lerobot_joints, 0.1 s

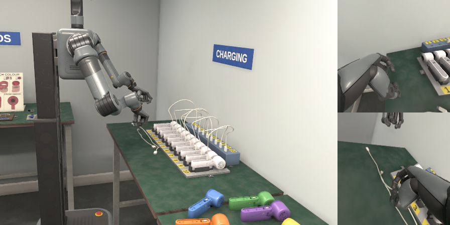R joints 21 31 -73 108 7 -53 46, 387 59 55, -8 4 -100, 76 65 -3, 0, tips 18 40 108, 24 52 110, 6 44 66, -13 41 59. L joints 22 94 -76 119 -20 -24 145, 454 295 138, 13 -39 -91, -94 -34 2, 15, tips 17 -24 108, 26 -68 109, 6 -44 75, -13 -40 66. Torso joints 793. Base. Camera 145 -1721 627, 22 94 -25, 97 -22 5
{"right_j1.pos": 20.7, "right_j2.pos": 31.4, "right_j3.pos": -73.4, "right_j4.pos": 108.0, "right_j5.pos": 7.4, "right_j6.pos": -53.1, "right_j7.pos": 46.2, "right_grip.pos": 0, "right_thumb_x.pos": 17.8, "right_thumb_y.pos": 40.0, "right_thumb_z.pos": 107.8, "right_index_x.pos": 24.4, "right_index_y.pos": 52.4, "right_index_z.pos": 109.5, "right_middle_x.pos": 5.6, "right_middle_y.pos": 44.1, "right_middle_z.pos": 66.3, "right_ring_x.pos": -13.4, "right_ring_y.pos": 41.1, "right_ring_z.pos": 58.6, "left_j1.pos": 21.9, "left_j2.pos": 93.8, "left_j3.pos": -76.3, "left_j4.pos": 119.5, "left_j5.pos": -19.6, "left_j6.pos": -24.3, "left_j7.pos": 144.9, "left_grip.pos": 16, "left_thumb_x.pos": 17.4, "left_thumb_y.pos": -24.1, "left_thumb_z.pos": 107.7, "left_index_x.pos": 25.9, "left_index_y.pos": -68.4, "left_index_z.pos": 109.1, "left_middle_x.pos": 5.6, "left_middle_y.pos": -43.6, "left_middle_z.pos": 74.8, "left_ring_x.pos": -13.1, "left_ring_y.pos": -40.5, "left_ring_z.pos": 66.4, "t1.pos": 793.2, "forward.pos": 0.0, "left.pos": 0.0, "turn_left.pos": 0.0}

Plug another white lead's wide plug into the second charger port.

{"right_j1.pos": 27.5, "right_j2.pos": 37.4, "right_j3.pos": -71.4, "right_j4.pos": 117.1, "right_j5.pos": 25.5, "right_j6.pos": -54.5, "right_j7.pos": 37.4, "right_grip.pos": 0, "right_thumb_x.pos": 20.5, "right_thumb_y.pos": 55.5, "right_thumb_z.pos": 98.8, "right_index_x.pos": 23.5, "right_index_y.pos": 37.8, "right_index_z.pos": 99.1, "right_middle_x.pos": 5.6, "right_middle_y.pos": 44.1, "right_middle_z.pos": 64.2, "right_ring_x.pos": -13.3, "right_ring_y.pos": 41.6, "right_ring_z.pos": 57.4, "left_j1.pos": 22.0, "left_j2.pos": 93.7, "left_j3.pos": -76.3, "left_j4.pos": 119.4, "left_j5.pos": -19.3, "left_j6.pos": -24.3, "left_j7.pos": 144.7, "left_grip.pos": 16, "left_thumb_x.pos": 17.4, "left_thumb_y.pos": -24.3, "left_thumb_z.pos": 108.0, "left_index_x.pos": 25.7, "left_index_y.pos": -68.5, "left_index_z.pos": 109.0, "left_middle_x.pos": 5.6, "left_middle_y.pos": -43.6, "left_middle_z.pos": 74.2, "left_ring_x.pos": -13.2, "left_ring_y.pos": -40.5, "left_ring_z.pos": 66.5, "t1.pos": 793.2, "forward.pos": 0.0, "left.pos": 0.0, "turn_left.pos": 0.0}
